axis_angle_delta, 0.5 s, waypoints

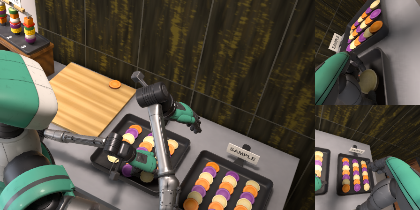R 436 -156 396, 0 0 -100, 100 0 0, 96, tips 15 -12 123, 21 106 124, 4 106 125, -13 107 122, -28 104 102. L 454 -41 30, 23 9 -97, -77 62 -12, 31, tips 16 -15 111, 16 -77 111, 6 -45 62, -10 -43 56, -22 -42 51. Base. Camera -120 -788 1278, 44 58 -68, 85 -52 10

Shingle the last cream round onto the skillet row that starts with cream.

right position: 0.0 0.1 0.0
left position: 0.0 -0.7 -2.0; rotation: 0.11 -0.99 0.00 1.1; gripper: 3.3; thumb: 0.0 0.2 0.3; index: 0.0 -0.2 0.3; middle: 0.0 0.0 0.0; ring: 0.0 0.0 0.0; little: 0.1 0.0 0.1
base: 0.0 0.0 0.0
